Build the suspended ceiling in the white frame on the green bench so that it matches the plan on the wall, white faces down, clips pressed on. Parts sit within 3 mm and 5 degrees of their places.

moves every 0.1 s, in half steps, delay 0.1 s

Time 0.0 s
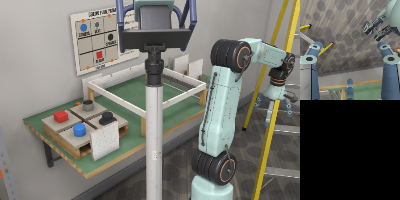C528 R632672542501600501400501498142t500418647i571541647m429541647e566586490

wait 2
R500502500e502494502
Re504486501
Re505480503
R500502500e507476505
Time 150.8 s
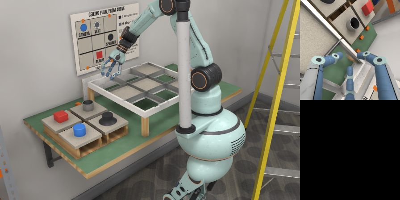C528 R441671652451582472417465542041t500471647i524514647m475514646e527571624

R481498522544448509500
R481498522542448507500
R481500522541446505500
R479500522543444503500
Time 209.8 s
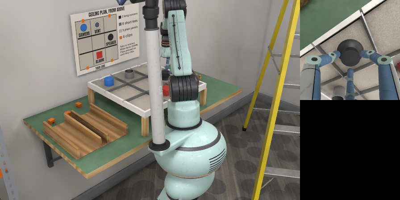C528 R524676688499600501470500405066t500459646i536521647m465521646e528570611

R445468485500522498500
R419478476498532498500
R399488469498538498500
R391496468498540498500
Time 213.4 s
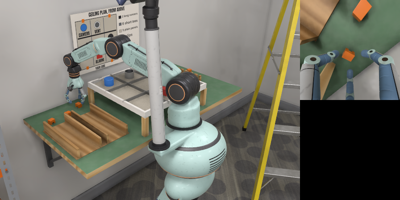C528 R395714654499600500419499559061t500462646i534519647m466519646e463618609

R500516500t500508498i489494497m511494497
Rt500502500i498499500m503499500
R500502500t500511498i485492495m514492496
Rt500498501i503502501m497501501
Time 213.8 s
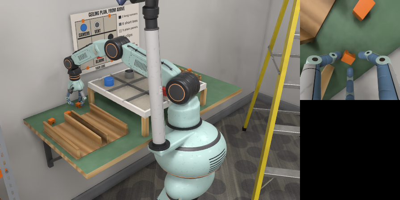C528 R395716654499600501419499559046t500468645i526515645m474515645e463620610

Rt500497501
Rt500503502i493496502m508495502
Ri490494501m510494501
Ri488493499m512494499
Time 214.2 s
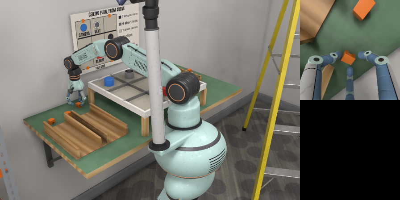C528 R395716654499600501419499559035t500471647i521512647m479512647e463620610

Ri487492497m513493497
Rt500502499i486492496m514493496
Rt500503498i486493495m514493495
Rt500506498m515494494
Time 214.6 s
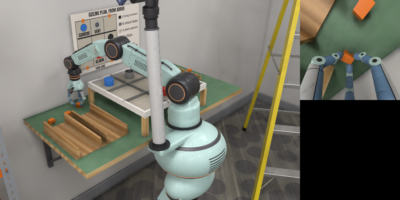C528 R395716654499600501419499559029t500471647i518508648m483507647e463620610

Rt500508497i487496495m515496494
Rt500511497
Rt500512497
hold
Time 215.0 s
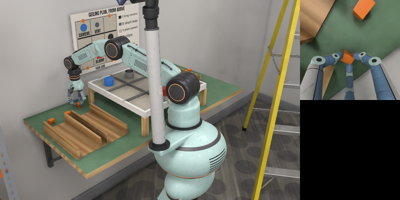C528 R395716654499600501419499559028t500473647i518509648m483509648e463620610

hold
hold
R500478500
R502450500
R507420503500504500500
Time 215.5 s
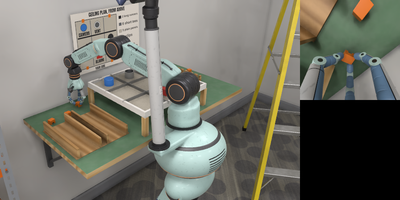C528 R395711654499600501419499559028t500474647i518509648m484510648e464616609

R513406506500508500500
R522396510500508500500
R531394515500510500500
R538402522500510502500
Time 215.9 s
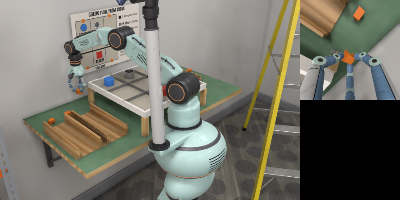C528 R399692655498600501423498563028t500474647i518509648m484510648e468607608

R548416530500510502500
R561436546500510500500
R566454553500508498500
R545478535500506498500
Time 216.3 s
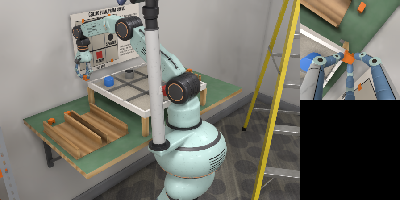C528 R410675663497600502428497569028t500474647i518509648m484510648e477595608

hold
R500500500
hold
R505500505
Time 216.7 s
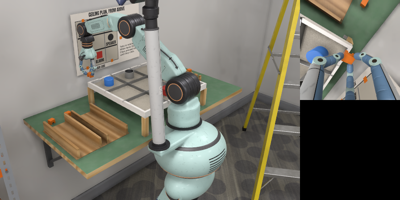C528 R414673666498600501429497570028t500474647i518509648m484510648e480593610

R533500527502502500500
R559500549502504500500
R561508548500506502500
R547520536
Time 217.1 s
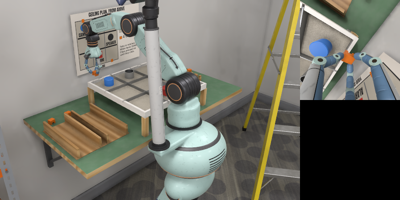C528 R423674673498600502430497572028t500474647i518509648m484510648e483592612

R524528520
R508530509
R503520504
hold
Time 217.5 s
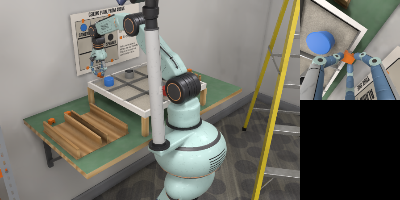C528 R427679677497600502431497572028t500474647i518509648m484510648e486592615

hold
hold
R498500498
hold
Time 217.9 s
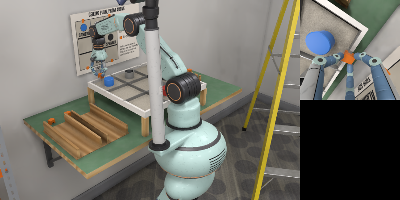C528 R427680677497600502431497572028t500474647i518509648m484510648e486592615

hold
hold
R498504502502502500500
R497508505502504500500
R496512503
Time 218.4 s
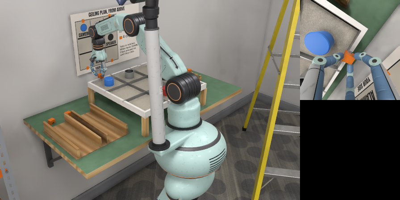C528 R427680678498600503432496573028t500474647i518509648m484510648e485593615

R498512502
R500512500
R500512500
R500512500
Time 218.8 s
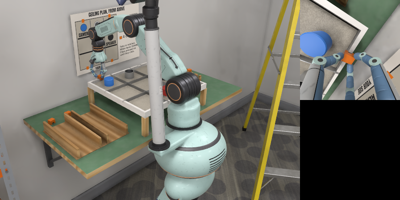C528 R427683678498600503432496574028t500474647i518509648m484510648e485594616

R500510500
hold
hold
Rt500512495i481490490m517490491
Rt500524488i467482477m530482478
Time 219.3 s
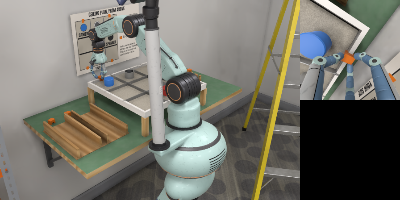C528 R427684678498600503432496574028t500474647i518509648m484510648e484594616

Rt500533481i458477464m540477465
Ri459478465
hold
hold
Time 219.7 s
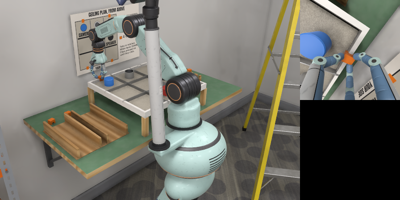C528 R427684678498600503432496574025t500476646i517508647m484508647e484594616

R498502502m540479466
R498504502
R498508500
R498512500
R498518502
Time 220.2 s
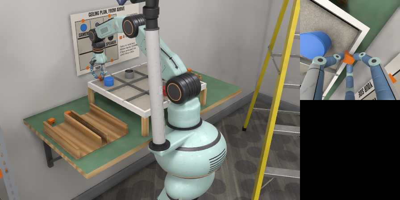C528 R427684678497600503432496574025t500476646i517508647m484509647e484595616

R498524502
R498526502
hold
R496520503
R496512503
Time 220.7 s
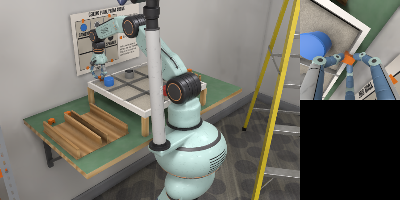C528 R427685678497600504432495574024t500476645i517508647m484509647e484595616

R496504503
R496498503
R498494502
R498490502
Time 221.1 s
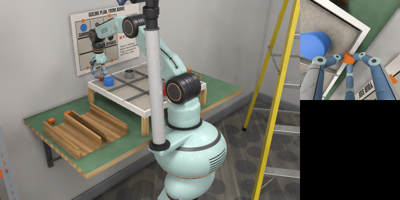C528 R427685678498600503432496574024t500476646i517508647m484509647e484595616

hold
hold
R498494500t500517493i477488487m522488487
R498498500t500501500i499500500m501500500
Rt500498500i502501500m498501500
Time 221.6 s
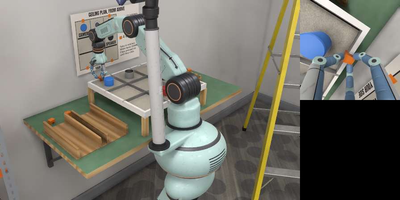C528 R427684678498600503432496574026t500475646i518508648m484509647e484594616

R498498500t500497499i503502499m497502499
R498496500t500491499i512508499m488507499
R498492500t500486500i514510499m485510499
R500476500t500490500i509507499m489507499
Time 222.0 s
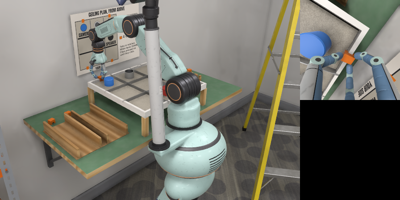C528 R426684678498600503432496574042t500467646i525513647m476513647e484594616

R500460498500498500500t500499501m496503500
R494458491500492500500t500504500i500501500
R484466480500484498500m501500500
R469480465498470498500t500502500
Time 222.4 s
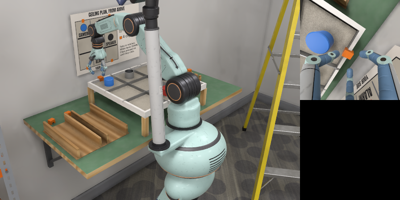C528 R426676677497600503429496571056t500464646i531518646m469518647e485592613

R457496449498458498500
R444512437499448496500
R435522428499440496500
R434532424497436496500
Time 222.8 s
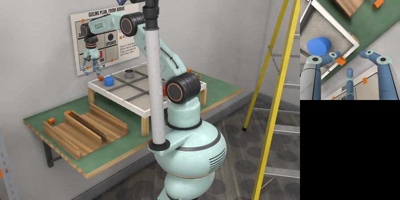C528 R415676665499600502410498543055t500465646i531518647m469518646e479593608

R436538424495436497500
R436544426495436497500
R439548429496436499500
R442554433496436501500
